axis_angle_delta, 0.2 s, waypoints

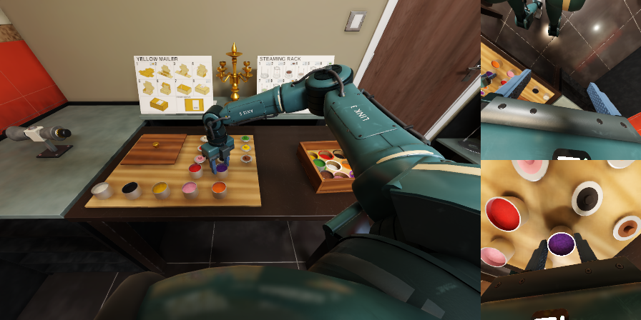R 527 -198 48, 0 0 -100, 25 -97 0, 50. L 263 235 419, 0 0 -100, 0 100 0, 110. Base. Head -30 42. Camera 102 -42 485, 64 -37 -67, -50 -87 0

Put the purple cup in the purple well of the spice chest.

right position: 0.0 0.0 1.3; rotation: -0.41 -0.47 0.78 0.1; gripper: 4.0
base: 0.0 0.0 0.0
head: 0.1 0.0
